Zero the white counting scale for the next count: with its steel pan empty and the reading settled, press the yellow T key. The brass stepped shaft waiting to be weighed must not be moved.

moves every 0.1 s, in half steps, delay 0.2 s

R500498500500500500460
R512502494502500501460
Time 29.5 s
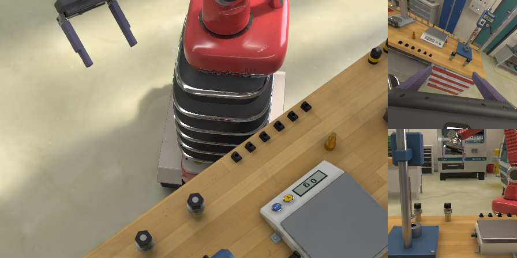C561 R438786459547551428430473434128

R532506481504502501460
R557512468509502502500
R578518456513504502460
R590522450513504502460
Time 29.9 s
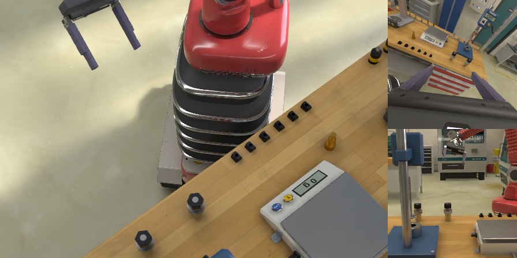C561 R442787456547553429429474434119

R591524449512504504460
R588524449512504504460
R590524450515504504460
R591524449515504504460
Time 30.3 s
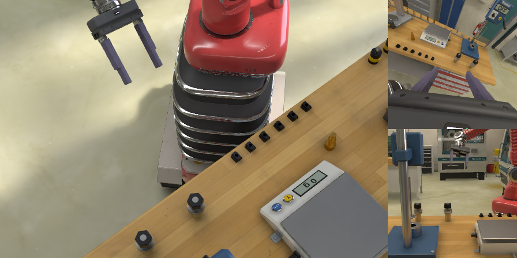C561 R460792446543561433428478434088

R590524447513504502460
R590526447513504502460
R590526447513504502460
R591526449513504502460
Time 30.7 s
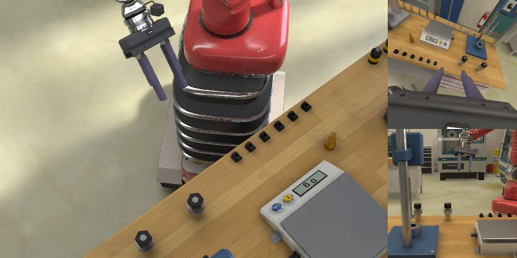C561 R479798435540568439427483434052

R588528449513504502462
R588530449513504502500
R588530446513504502500
R588530446513504502500
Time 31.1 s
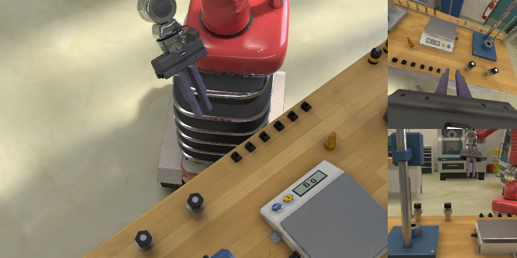C561 R497804425536575445426488434016

R588532446513504502500
R587534448513504502500
R587536448513504502500
R584540448513504502500
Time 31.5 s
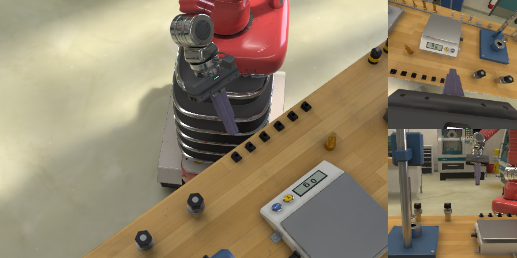C561 R515811414533581452424492436000

R582544447513504502500
R574546451512504501500
R565548456510502500500
R548544466509502502500
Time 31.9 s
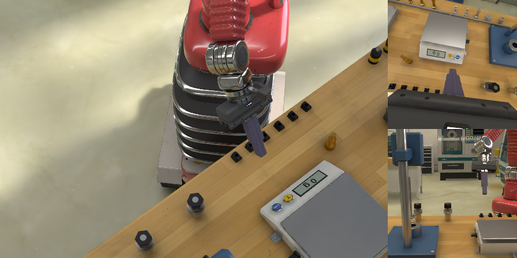C561 R532820404529587459422497437000

R532540474506502502500
R518524486
R506510495501500498500
R501498498
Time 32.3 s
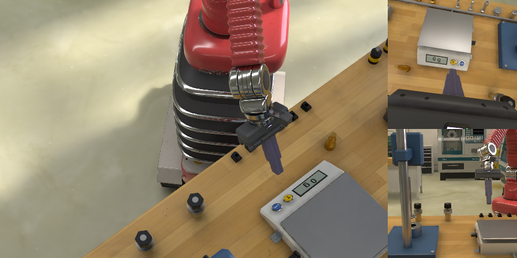C561 R542829397528589464421500438000

R500496500500500500500
hold
hold
hold
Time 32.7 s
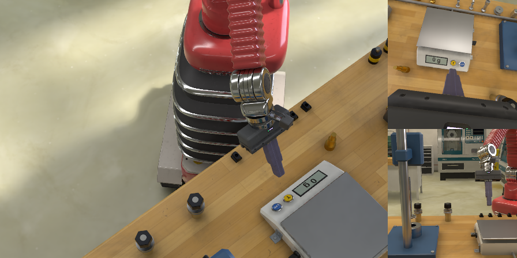C561 R542830397528589464421500438000

hold
hold
R499496502
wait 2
R501500498
R507514488
R515532474
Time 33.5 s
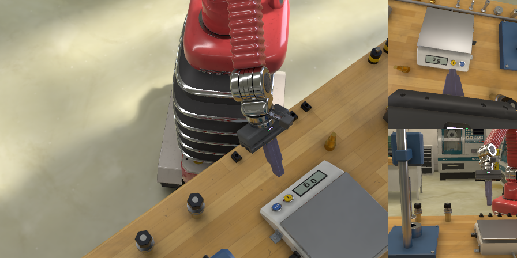C561 R542830397528589464421500438000

R522550464
R525558464
R521554468
R515544476
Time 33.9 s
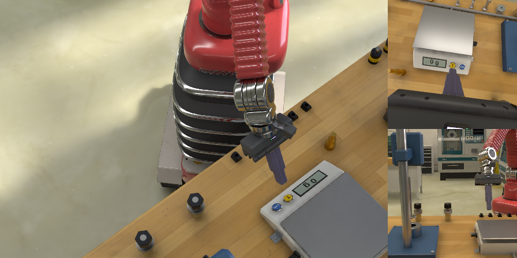C561 R545836392528589465421500438000

R511528486
R508520493
R505512496
R502510497
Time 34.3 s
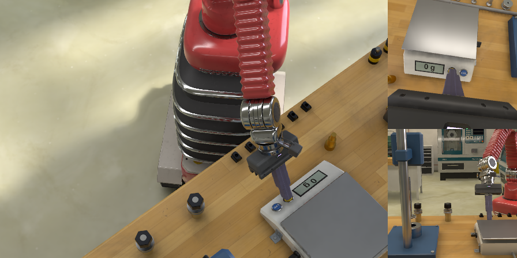C561 R548846387528589465421500438000

hold
hold
R496488505500500500540
R489466514500500500540
R481438526500500500540
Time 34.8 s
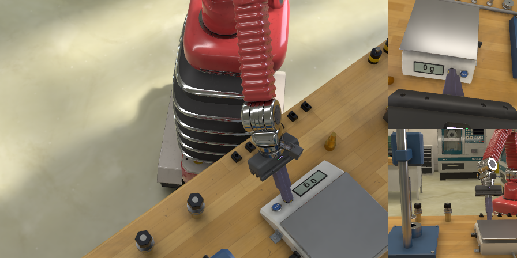C561 R549847387528589464421500438000

R476420532500500500540
R474412535500500500540
R474414535500500500540
R476424532500500500540
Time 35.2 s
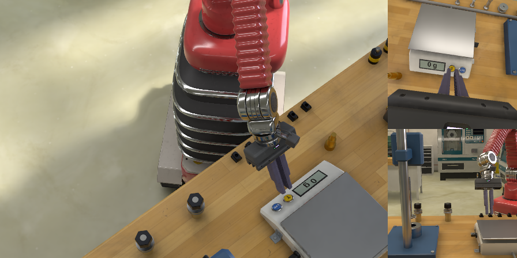C561 R545837391528589464421500438016

R480434527500500500540
R484448521502500501540
R489460514502500501540
R494478508500500500540
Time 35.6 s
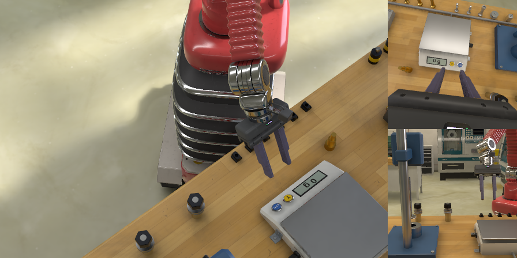C561 R540821397528589464421500438052

R498492503500500500540
R500500500500500500540
R500498500500500500540
hold
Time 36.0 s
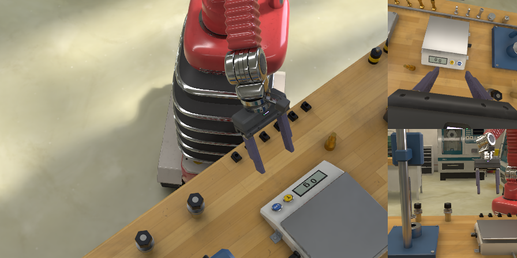C561 R539816399528589464421500438088

R500498500
hold
hold
hold
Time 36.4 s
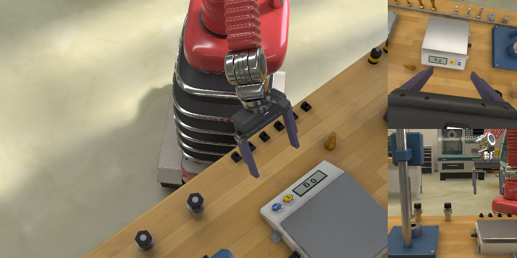C561 R539816399528589464421500438124

hold
hold
hold
hold
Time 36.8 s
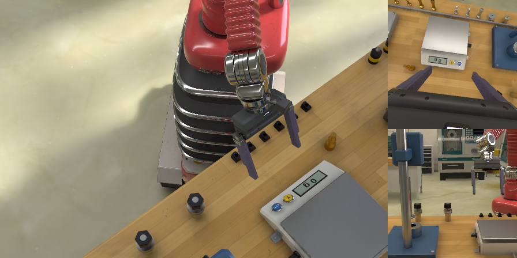C561 R539816399528589464421500438128

hold
hold
hold
hold
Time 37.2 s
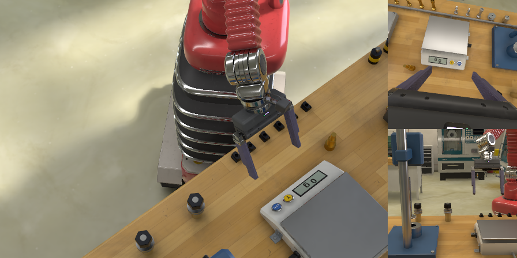C561 R539816399528589464421500438128

done
